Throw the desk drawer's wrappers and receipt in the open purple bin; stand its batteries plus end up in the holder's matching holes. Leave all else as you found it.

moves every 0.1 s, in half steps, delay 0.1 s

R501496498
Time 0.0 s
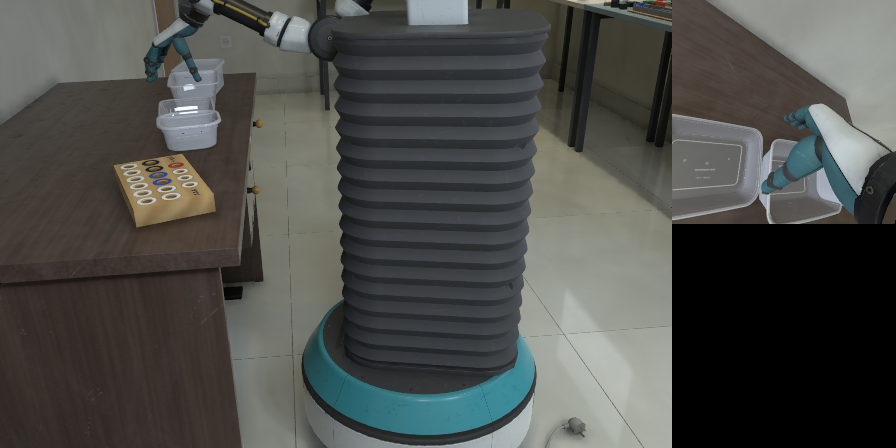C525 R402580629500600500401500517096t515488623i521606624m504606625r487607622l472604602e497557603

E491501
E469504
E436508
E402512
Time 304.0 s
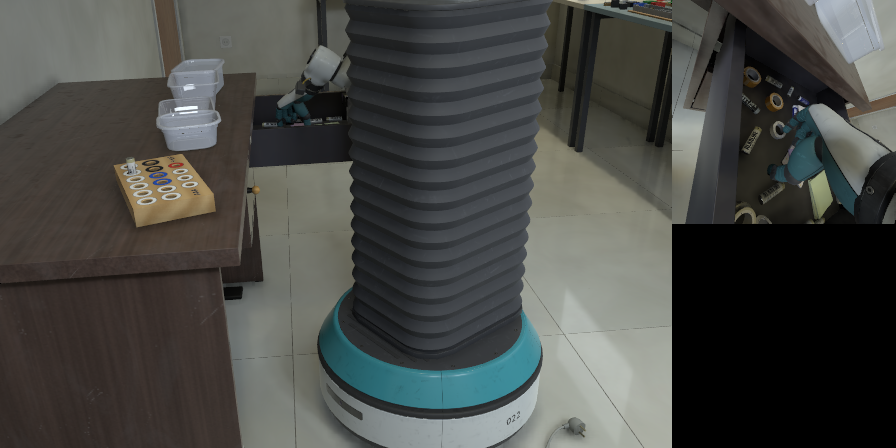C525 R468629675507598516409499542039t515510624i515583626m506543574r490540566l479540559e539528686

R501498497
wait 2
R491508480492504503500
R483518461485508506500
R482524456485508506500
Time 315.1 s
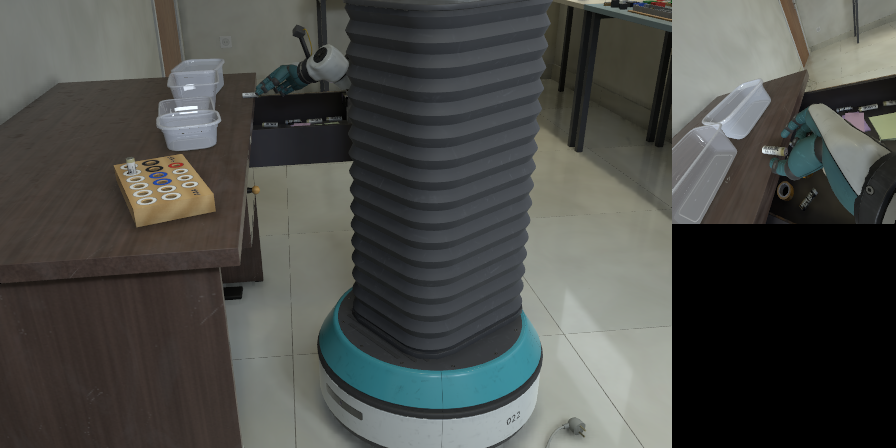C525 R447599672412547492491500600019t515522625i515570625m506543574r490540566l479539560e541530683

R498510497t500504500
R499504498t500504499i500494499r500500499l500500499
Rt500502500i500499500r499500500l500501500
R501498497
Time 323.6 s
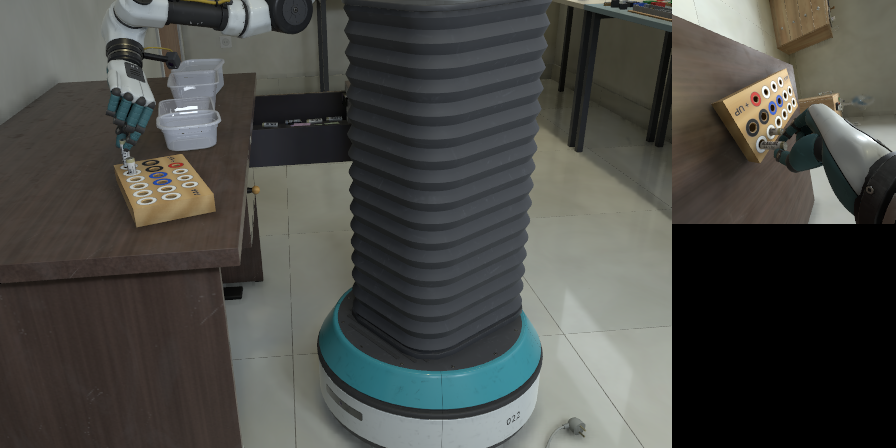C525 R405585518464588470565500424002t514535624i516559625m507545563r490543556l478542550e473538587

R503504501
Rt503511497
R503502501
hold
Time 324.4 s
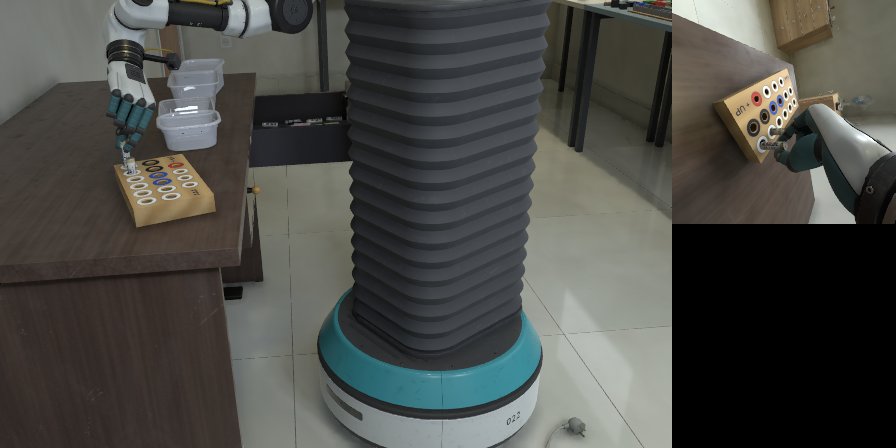C525 R405585518464588470565500424002t515535624i516559625m507545563r490543556l478542550e473538587

R503486501t502508497i501493498
Rt502505498i500496499m500500501r500500501l500500501
Rm500500502r500499502l501499502
Rm500500503l501499502
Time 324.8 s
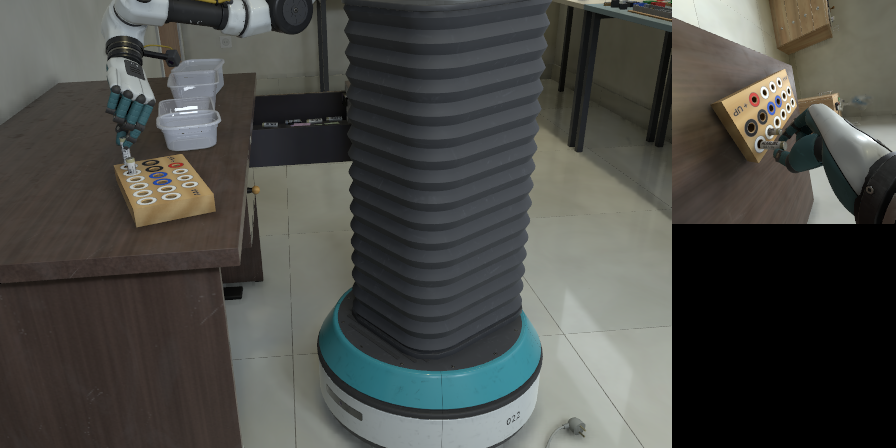C525 R405584518464588470565500424003t516535624i516560625m507545564r490542558l478541552e473538587

Rr500499502l501499502
hold
Ri501494499
Rt500506499i501494498
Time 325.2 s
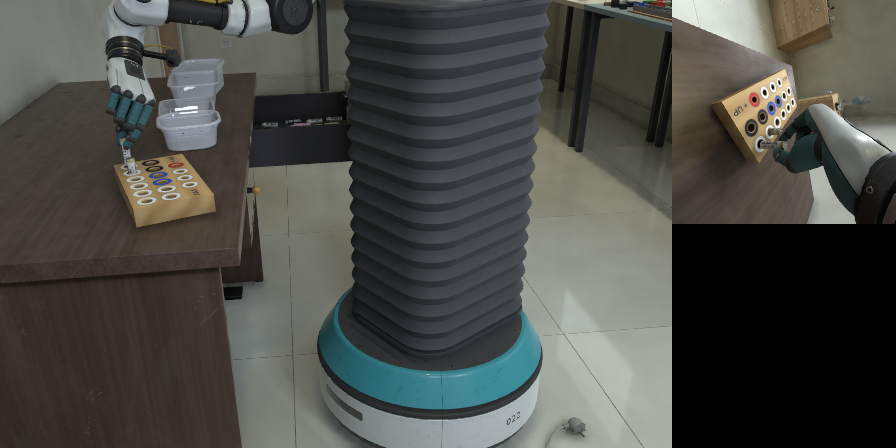C525 R405584518464588470565500424002t516535624i516560626m507545566r490541559l479540553e473538587

R503496498i501493498
R505496497r500501499
R504496495t500507498m500500499l500501499
R503498498i501493498
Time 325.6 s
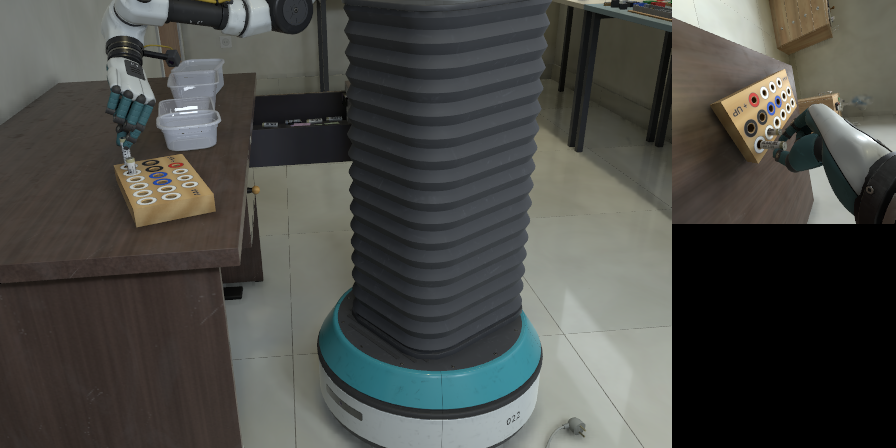C525 R405584518464588470565500424002t516535625i516560625m507545566r490542559l479541553e473538587

Rr499500499
Ri501492498
Rt500508498m500500499r500500499
Rl500500499
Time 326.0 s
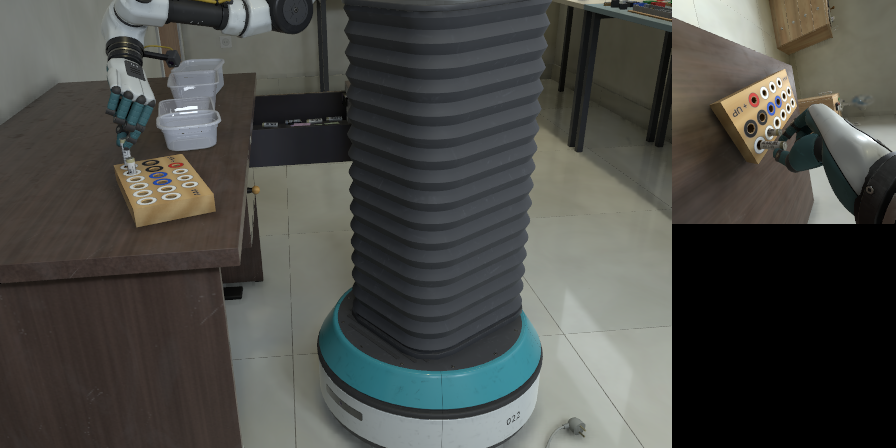C525 R405584518464588470565500424002t516535624i516560626m507545565r490542558l478541552e473538587

Rr500501499
Rt501508497i502491497m500500499
R502498499r500501499
Rt501509497
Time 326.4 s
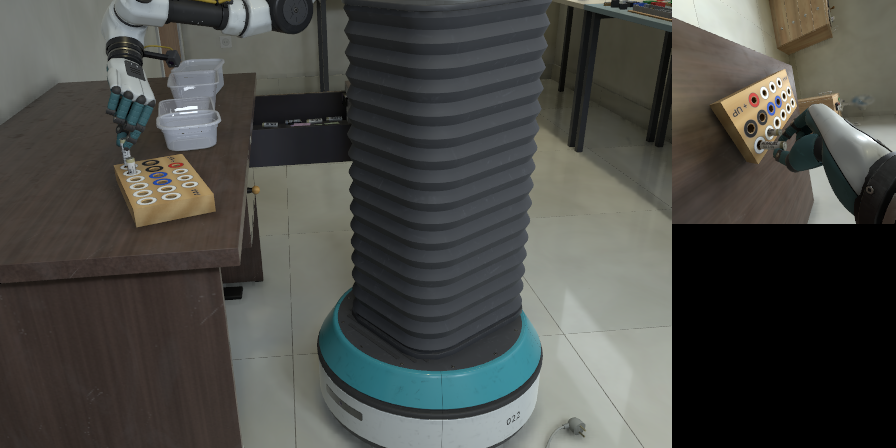C525 R405584518464588470565500424002t516535624i516559625m507545563r490543557l478541551e473538587

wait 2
R503498501t501510497i501491497
R503500501l500501499
R503502501i501490497
R503504501
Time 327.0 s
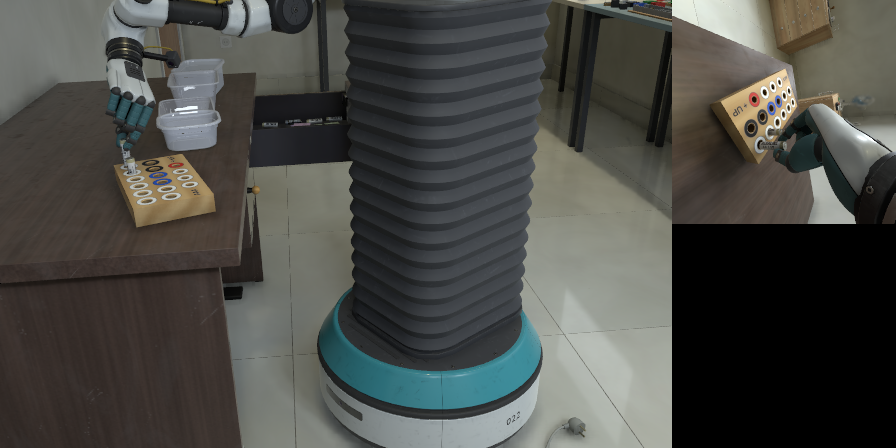C525 R405584518464588470565500424002t516535624i516559625m507545563r490543556l478542551e473538587

R503504501t501511497
R503506501i501490496
hold
Ri502489496
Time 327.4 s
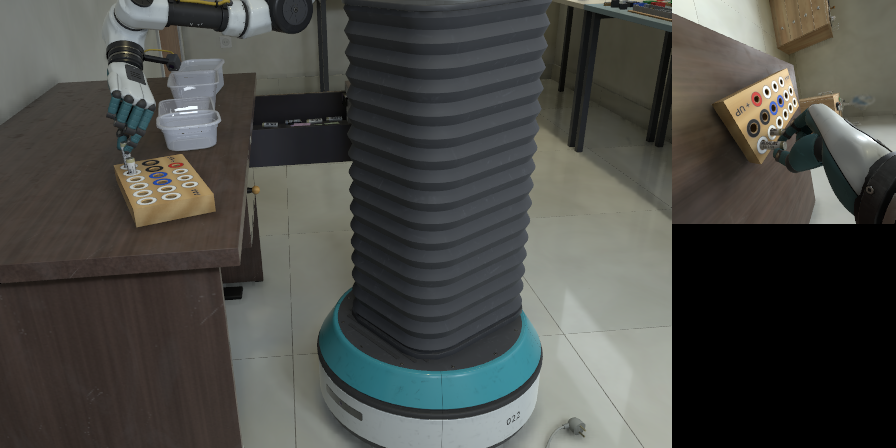C525 R405586518464588470565500424002t516535624i516559625m507545563r490543556l478542551e473538587

hold
hold
R503502501
R503508501
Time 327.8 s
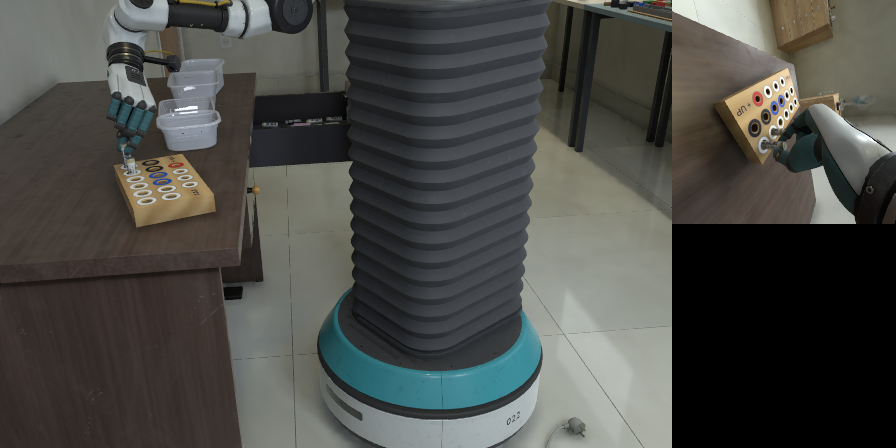C525 R405586518464588470565500424002t516535624i516559625m507545563r490543556l478542551e473538587

R503514501
R503512501
R502508499
R502504499
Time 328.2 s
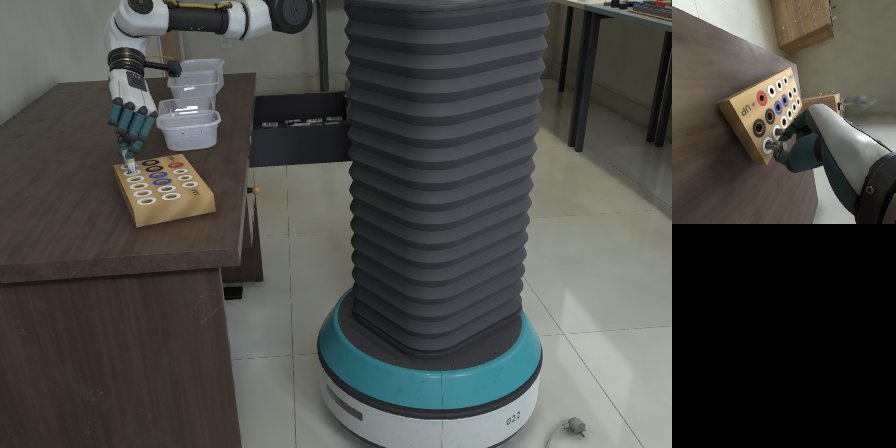C525 R405589518464588470565500424002t516535624i516559625m507545563r490543556l478542551e473538587

hold
R503498501
hold
hold
